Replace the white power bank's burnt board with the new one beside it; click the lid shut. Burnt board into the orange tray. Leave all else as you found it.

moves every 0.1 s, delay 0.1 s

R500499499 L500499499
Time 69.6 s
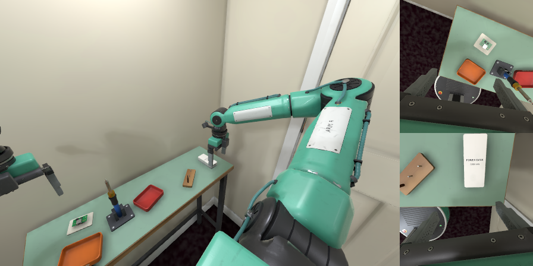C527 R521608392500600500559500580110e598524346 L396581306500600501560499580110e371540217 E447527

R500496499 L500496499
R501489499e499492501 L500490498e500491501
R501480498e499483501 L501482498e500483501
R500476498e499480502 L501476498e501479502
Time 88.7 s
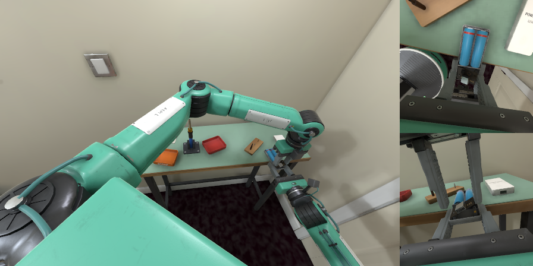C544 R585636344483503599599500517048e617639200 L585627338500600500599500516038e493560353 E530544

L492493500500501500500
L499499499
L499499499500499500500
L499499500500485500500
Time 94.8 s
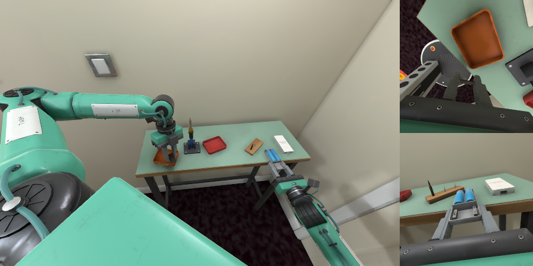C544 R586637344483504599599500517048e618639200 L470620338503597476574514566027e377559334 E530544

L492500511495517492500
L494500513495516492500
L496500513494516492500
L497502512495515492500
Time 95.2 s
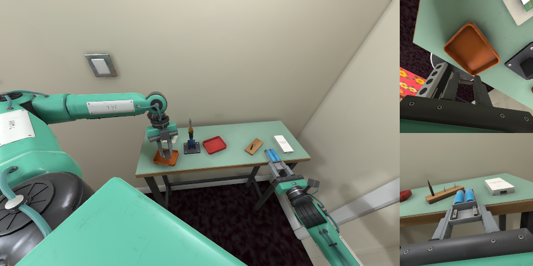C544 R586637344483504599599500517048e618639200 L465621343508594466589508545027e374560330 E530544

L498505511496514493500
L498507507497510495500
L499508503498505497500
L500505501
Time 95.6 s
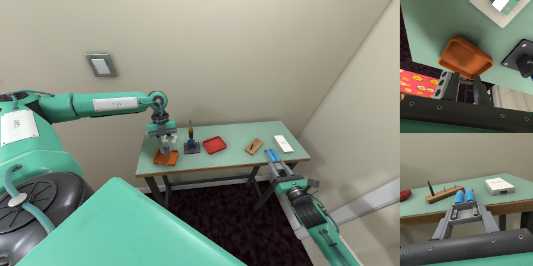C544 R586637344483504599599500517048e618639200 L464623348510590458597501525027e375561331 E530544

L500501500500501500500
hold
hold
hold
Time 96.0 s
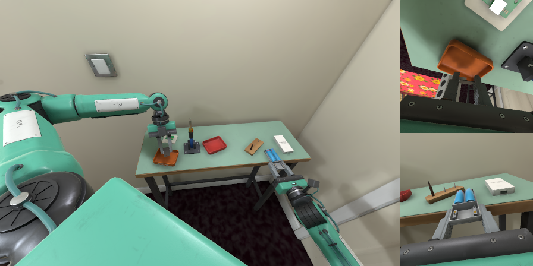C544 R586637344483504599599500517048e618639200 L464625349510590457597500523027e375561332 E530544

hold
L502499498
hold
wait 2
L496502499
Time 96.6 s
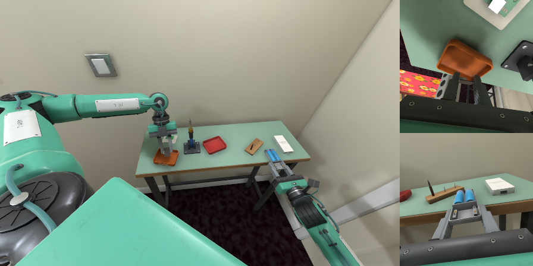C544 R586637344483504599599500517048e618639200 L464625349510590457597500523027e376561332 E530544

L493506499
L494514499
L496520498
L499516499
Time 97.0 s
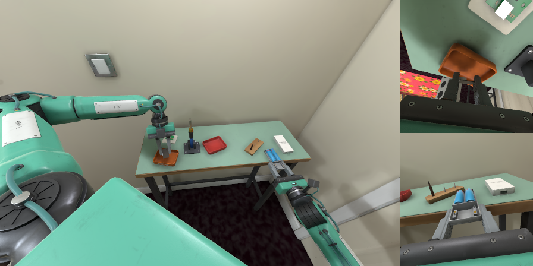C544 R586637344483504599599500517048e618639200 L462628349510590457597500523027e375561331 E530544

L500509499
L500504499
L500501499500500500511
hold
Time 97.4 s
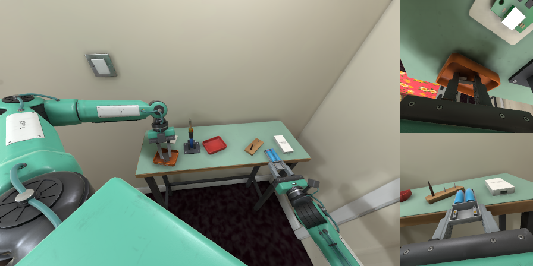C544 R586637344483504599599500517048e618639200 L462634349510590457597500524027e375562331 E530544

hold
hold
hold
L500494499
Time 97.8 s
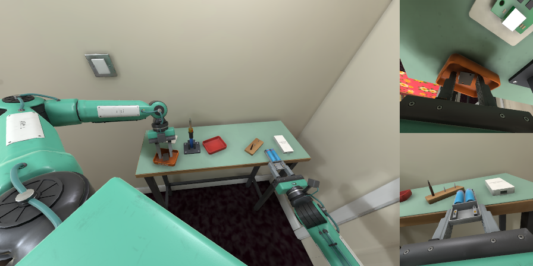C544 R586637344483504599599500517048e618639200 L462634349510590457597500524038e375563331 E530544

L500487499501500500500
L501477503503502500500
L500472509505504500511
L500478517508506500500
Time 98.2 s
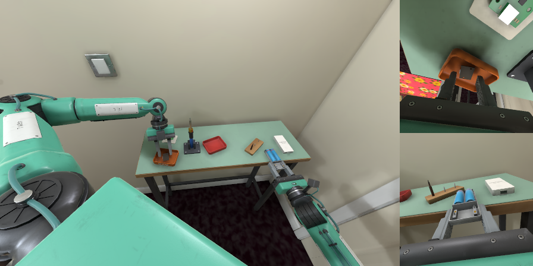C544 R586637344483504599599500517048e618639200 L462628349510591459597500522038e374562331 E530544

Re500501501 L500488524511509501500e506494507
L499495527513511501500
L499498529514511501500
L499500529514510501500
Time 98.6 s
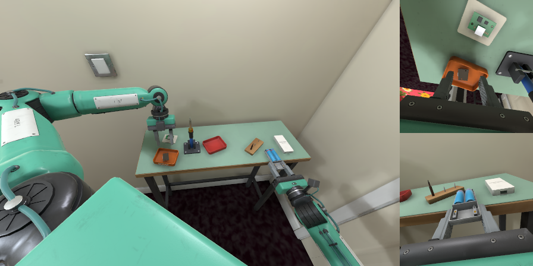C544 R586637344483504599599500517048e618639200 L461622359505596472600498509049e376559333 E530544

L500501528513510500500
L500502526512510500500
L500502523511509501500
L500502516509506501500
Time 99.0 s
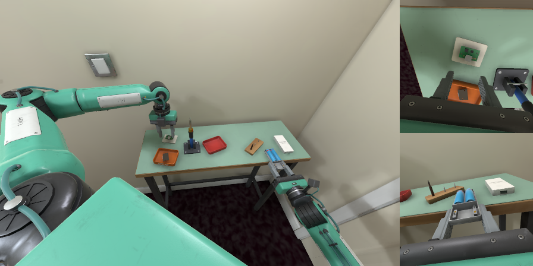C544 R586637344483504599599500517048e618639200 L461623372501600491600499494049e378559334 E530544

L500502509505503500500
L500501503
L500500500501500500500
hold
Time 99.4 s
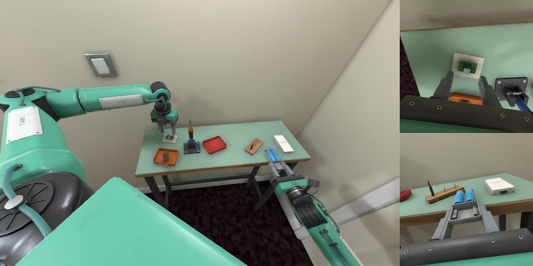C544 R586637344483504599599500517048e618639200 L461624377500600499599500487049e378559335 E530544

hold
L501499499
Re500500502 Le502493502
Le502489501
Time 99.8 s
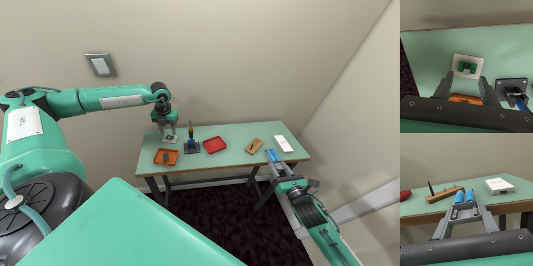C544 R586637344483504599599500517048e618639200 L461624378500600500599500488049e378560335 E530544

Le502489501
Le503490502
Le503489502
Le503488502
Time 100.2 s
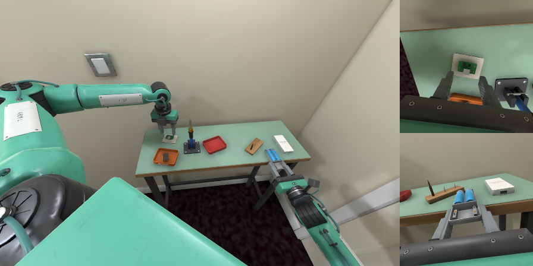C544 R586636344483504599599500517048e618639200 L461624378500600500599500488049e379555335 E530544

Le503488502
Le504487502
Le504486502
hold
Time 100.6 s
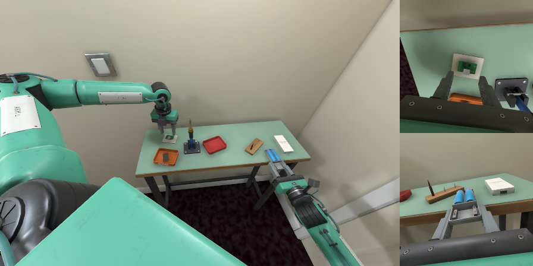C544 R586636344483504599599500517048e618638200 L461624378500600500599500488049e380549336 E530544

hold
hold
hold
L500503500
L501509501500501500500
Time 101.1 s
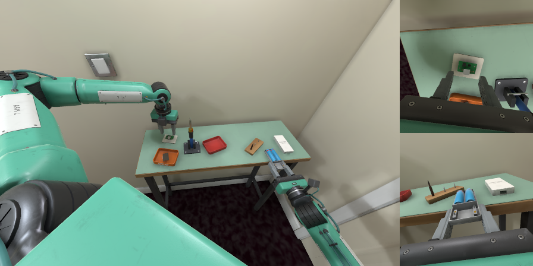C544 R586637344483504599599500517048e618639200 L461624378500600500599500488049e380548336 E530544

L501516502e504509505
L501519502e502513504
L500515501
L500508500
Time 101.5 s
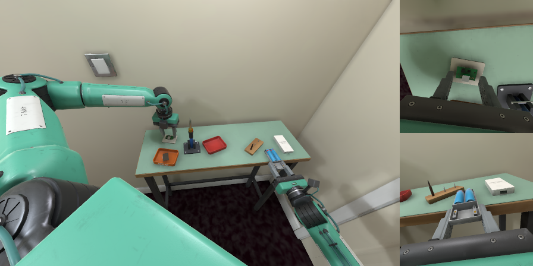C544 R586637344483504599599500517048e618639200 L461631379500600500599500487049e381551337 E530544

L500503499
hold
hold
L500499499500500500489
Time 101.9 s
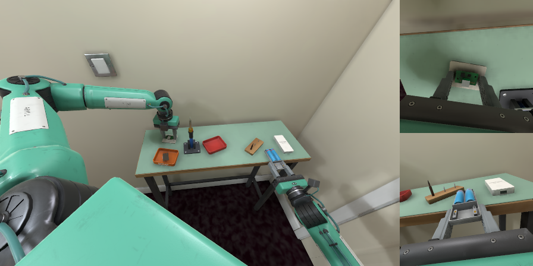C544 R586636344483504599599500517048e618639200 L461633379500600500599500487049e382552338 E530544

hold
hold
hold
L500497499500500500497
L500492499
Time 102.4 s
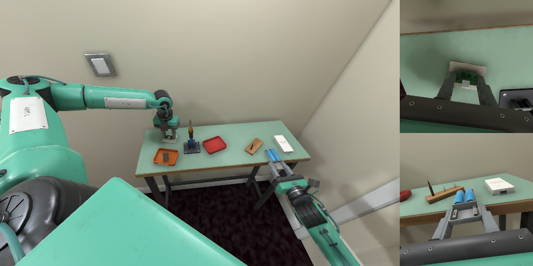C544 R586636344483504599599500517048e618639200 L461633379500600500599500487040e382552338 E530544

L501484499
L504470499
L508459498
L517455497500499500500
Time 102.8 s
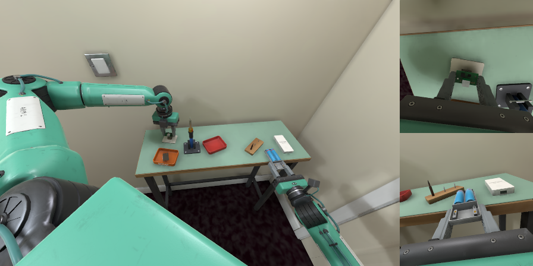C544 R586636344483504599599500517048e618639200 L462626379500600500599500487040e381551337 E530544

L527456496500498500500
L536462496500498500500
L542469495500498500500e533478521
L547475495500497500500
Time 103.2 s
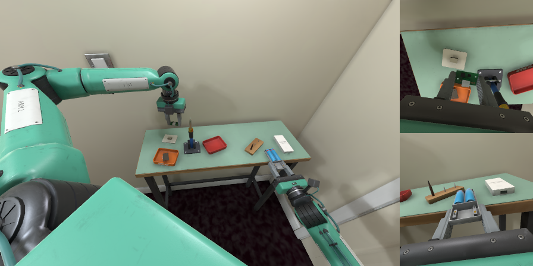C544 R586636344483504599599500517048e618639200 L473608378500600500599500489040e387545341 E530544

L550480494501497500500
L550483493501497500500
L550485491500497500500e545482517
L551487490500497500500
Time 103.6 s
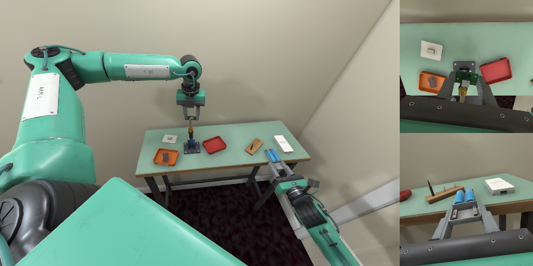C544 R586637344483504599599500517048e618639200 L494598376500600500600500493040e404536351 E530544

L551488490500497499500
L551490488500497499500
L550492486500497500500e549489508
L550495485500497500500e550490506
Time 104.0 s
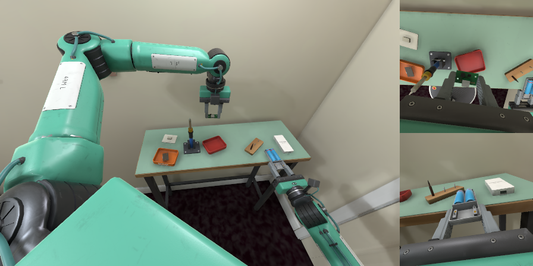C544 R586636344483504599599500517048e618639200 L517593372500600500600500498040e425530357 E530544

L550496484501497499500e549494504
L550500482501497499500e549497502
L549502480500496500500e550498499
L547505478500496500500e549500497
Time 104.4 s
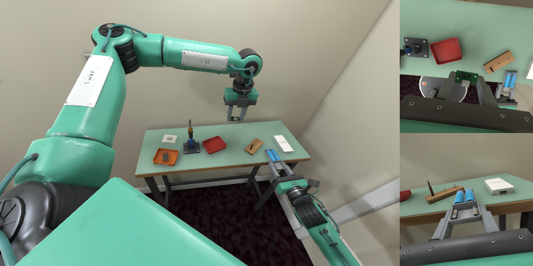C544 R586637344483504599599500517048e618639200 L539592365500600500600500503040e447527359 E530544

L546509476500497499500e547504496
L544512475500497499500e546506494
L542514474501497499500
L541518472501497500500
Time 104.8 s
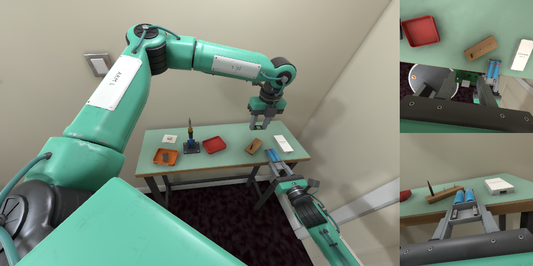C544 R586636344483504599599500517048e617639200 L560596355500600500600500509040e468527357 E530544

L540520472500497500500
L537524474500497499500
L533528476500497499500
L526534480500497499500e532519489
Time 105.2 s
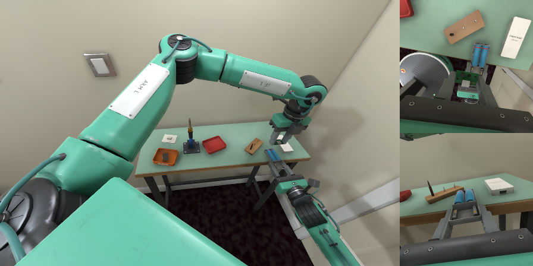C544 R585636344483504599599500517048e617639200 L578606343499600500599501513040e487532352 E530544

L518535486
L509528493
L502518498
L498508499
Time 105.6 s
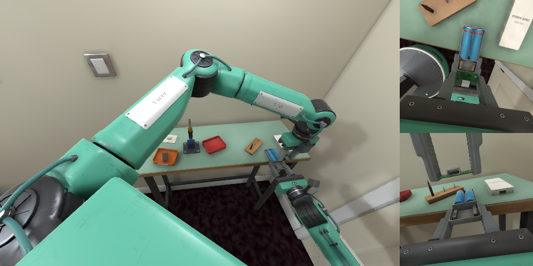C544 R585636344483504599599500517048e617639200 L587620337500600500599500516040e498540349 E530544

hold
L499499500
hold
L499500500
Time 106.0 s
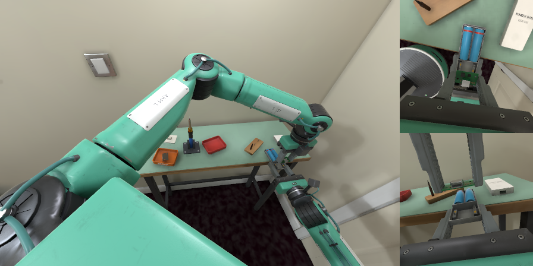C544 R585636344483504599599500517048e617639200 L587623337500600500599500516040e498542349 E530544

L499507501
L499515502
L499518501
L498517500
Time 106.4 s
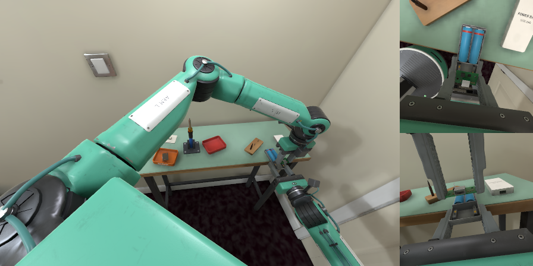C544 R585636344483504599599500517048e617639200 L588626337500600500599500516040e499544349 E530544

L498512500
L499506500
L499502500
L499502500
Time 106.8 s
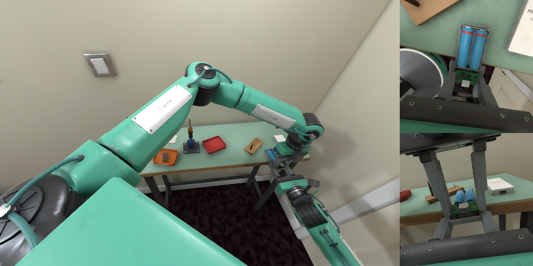C544 R585636344483504599599500517048e617638200 L587632338500600500599500516040e499547349 E530544

hold
L498501500
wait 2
L498499499500499500500
L498497499
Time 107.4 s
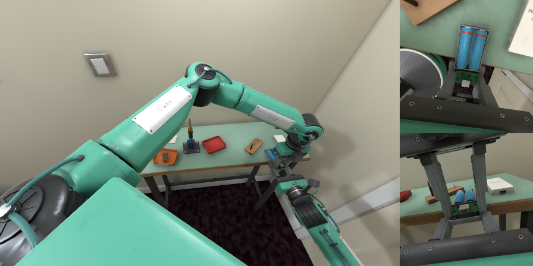C544 R585636344483503599599500517048e617639200 L588632338501600500599499516040e499548349 E530544

L498496499
L498497499
L498500499
L499501500
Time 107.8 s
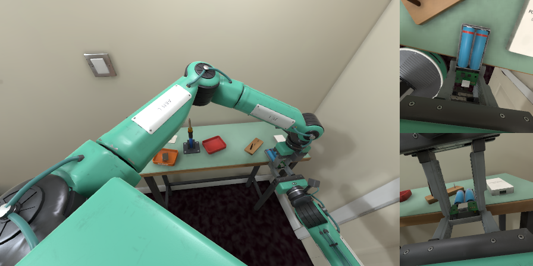C544 R585636344483504599599500517048e617638200 L587632337500600500599500517040e499547349 E530544

L499501500
L499501499
L499501499
L499500500
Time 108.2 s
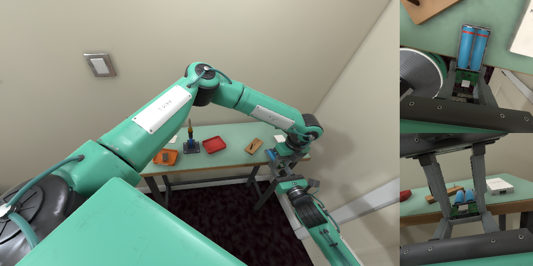C544 R585636344483504599599500517048e617638200 L587633337500600500599500517040e499548349 E530544

L498500500
hold
hold
L499500500500500501507
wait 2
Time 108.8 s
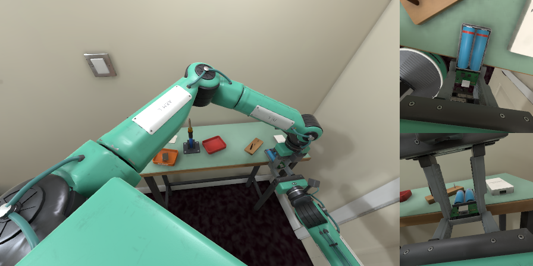C544 R586636344483504599599500517048e617639200 L587633338500600500599500517043e499548349 E530544

hold
L499497500
L499491500
L501483503
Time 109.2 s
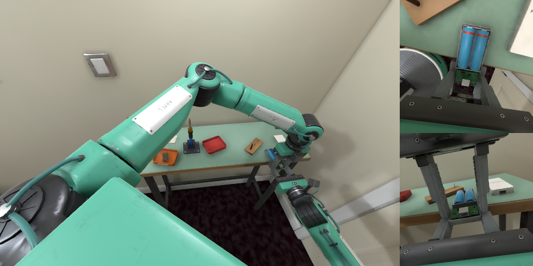C544 R585636344483504599599500517048e617639200 L587632338499600500599501517047e499548349 E530544

L504476511
L510476522500501499519
L516482533500502499500
L519490540500502500500
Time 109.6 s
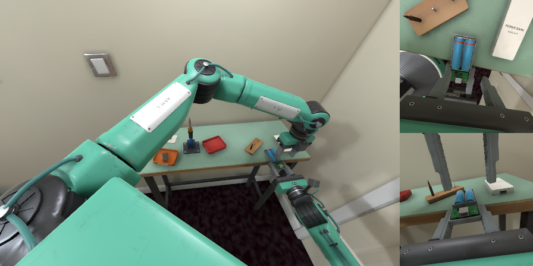C544 R585636344483504599599500517048e617639200 L591623345500600500599500516066e500545349 E530544

L521495542500502500500
L520497540
L518499537501502500500
L514501529
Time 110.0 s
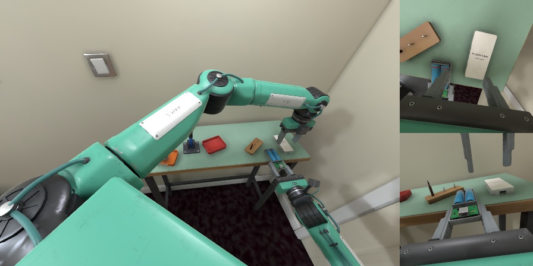C544 R585636344483504599599500517048e617638200 L600621363500600499599500513066e508550344 E530544

L508503518
L503503508
L500500503
hold
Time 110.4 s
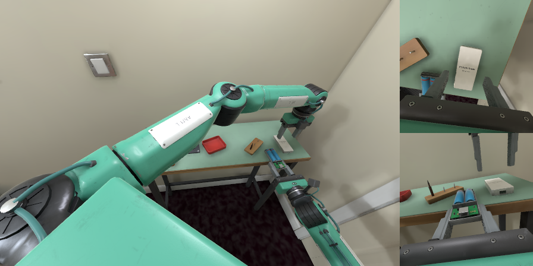C544 R585636344483504599599500517048e617639200 L603622370500600500599500512066e516556337 E530544

hold
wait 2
L497499499
L496499499
L496499500
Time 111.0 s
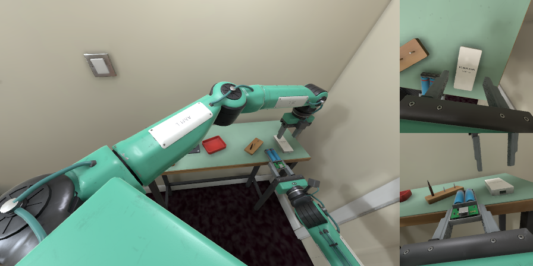C544 R585636344483504599599500517048e617639200 L603622370500600500599500512066e516556337 E530544

hold
hold
L499504498
L500510498500501500500
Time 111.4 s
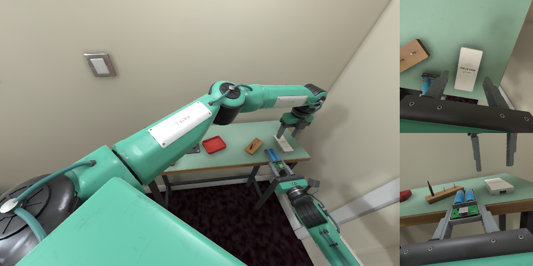C544 R585636344483504599599500517048e617639200 L603622371500600500599500512066e516556338 E530544

L500519498
L500524498
L499519499500500499500
L498512499
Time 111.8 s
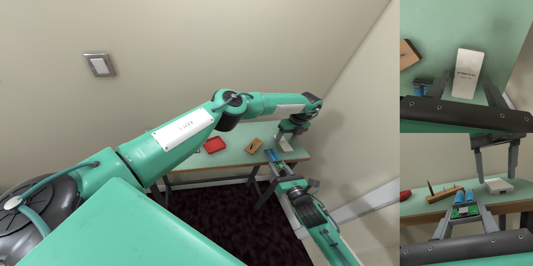C544 R585636344483504599599500517048e617638200 L603632370500600500599500511066e517561336 E530544

hold
L498501499
hold
L498499499500500500472
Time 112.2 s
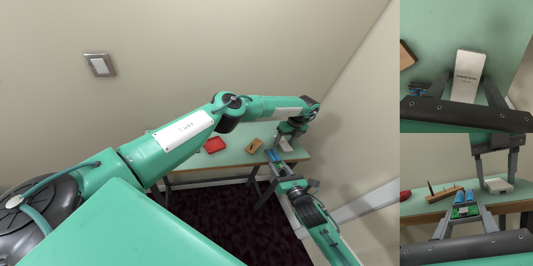C544 R585636344483504599599500517048e617639200 L603634370500600500599500511066e517563336 E530544

hold
hold
hold
L498496500
L498490500
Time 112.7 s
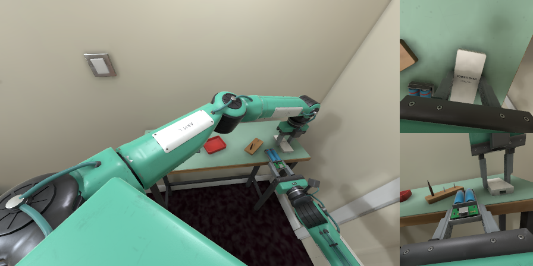C544 R585636344483504599599500517048e617639200 L603634370500600500599500511047e517563336 E530544

L494484495
Re499500502 L487479487500499500500e482477517
L478479480500498500500
L470485472499498500500
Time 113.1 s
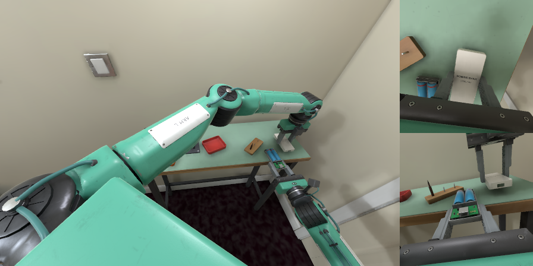C544 R585636344483504599599500517048e617639200 L601628368500600501599500512047e513556340 E530544

L467492468499498500500
L469497470499497500500
L476500476
L484502484
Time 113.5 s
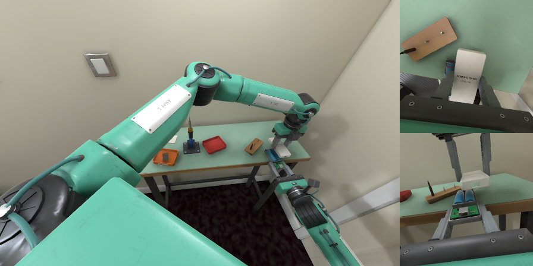C544 R585636344483504599599500517048e617639200 L589624355501600500599499515047e498546350 E530544

L492502492500499500500
L497501497
hold
hold
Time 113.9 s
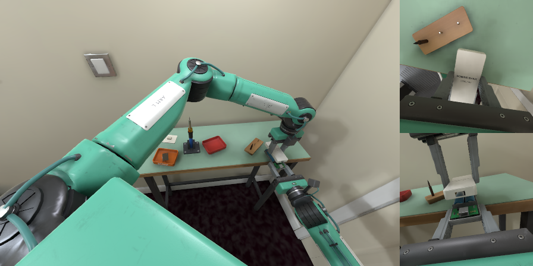C544 R585636344483504599599500517048e617639200 L585625351500600500599500517047e494545352 E530544

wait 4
L501502494500500503500
L503505490499500506500
L503507490499500506500
L500507494499500505500
